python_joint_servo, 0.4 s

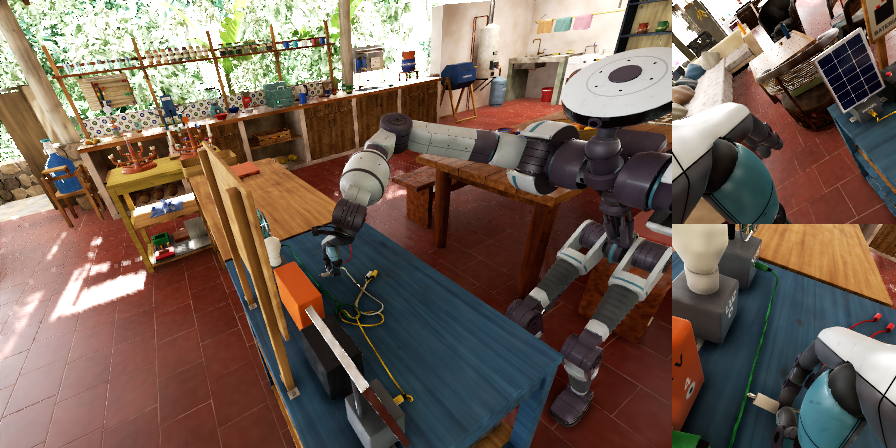R joints 146 46 -121 91 -98 89 -32, 835 -364 36, 20 17 -96, -19 -96 -21, 0, tips 24 45 134, 29 64 136, 9 56 79. L joints 117 59 -32 113 74 -112 39, 657 355 381, 0 0 -100, -100 0 0, 119, tips 21 14 152, 30 -130 154, 6 -130 154. Torso joints 277. Base. Camera 1156 395 676, -37 -79 -48, -87 48 -11
right.servo_j([2.547, 0.797, -2.107, 1.589, -1.705, 1.557, -0.552])
right.gripper.move(0.000)
right.move_thumb(0.024, 0.045, 0.134)
right.move_index(0.029, 0.064, 0.136)
right.move_middle(0.009, 0.056, 0.079)
left.servo_j([2.040, 1.025, -0.558, 1.969, 1.299, -1.963, 0.685])
left.gripper.move(0.119)
left.move_thumb(0.021, 0.014, 0.152)
left.move_index(0.030, -0.130, 0.154)
left.move_middle(0.006, -0.130, 0.154)
torso.move(0.277)
base.move(0.000, 0.000, 0.000)

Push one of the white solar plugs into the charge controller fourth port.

right.servo_j([2.504, 0.709, -2.084, 1.385, -1.648, 1.570, -0.842])
right.move_thumb(0.025, 0.055, 0.129)
right.move_index(0.030, 0.056, 0.131)
right.move_middle(0.009, 0.056, 0.080)
left.servo_j([2.041, 1.025, -0.557, 1.970, 1.299, -1.964, 0.687])
